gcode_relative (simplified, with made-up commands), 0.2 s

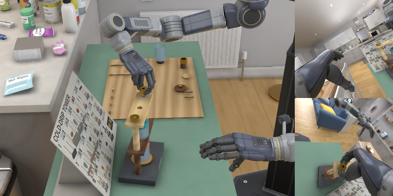R 491 -431 284, 0 3 -100, 23 97 3, 22, tips 16 27 125, 24 64 125, 6 66 125, -10 43 56, -22 41 51. L 712 -67 289, 26 -68 -69, -43 56 -71, 96, tips 15 12 123, 21 -106 124, 4 -106 125, -13 -107 122, -28 -104 102. Base. Camera 1501 203 1013, -72 -44 -54, -50 86 -3

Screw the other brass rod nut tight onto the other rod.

T1 G91 G1 X-0.2 Y0.7 Z-2.1 A0.0 B0.0 C0.0 S7.1
